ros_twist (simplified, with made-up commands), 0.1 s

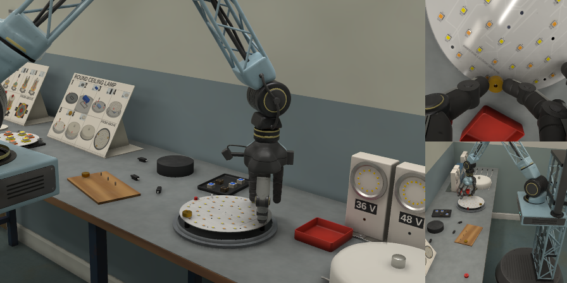R 565 -373 62, 1 0 -100, 88 48 1, 17, tips 0 -22 176, 30 94 176, 0 18 178, -30 95 176. Camera -480 -1001 570, 77 58 -27, 61 -80 2

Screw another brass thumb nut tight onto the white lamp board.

twist: {linear: {x: 0.000, y: 0.000, z: 0.000}, angular: {x: -0.02, y: 0.00, z: -2.06}}
gripper: {position: 0.002}
thumb: {thumb_x: 0.000, thumb_y: 0.000, thumb_z: 0.000}
index: {index_x: 0.000, index_y: 0.000, index_z: 0.000}
middle: {middle_x: 0.000, middle_y: 0.000, middle_z: 0.000}
ring: {ring_x: 0.000, ring_y: 0.000, ring_z: 0.000}
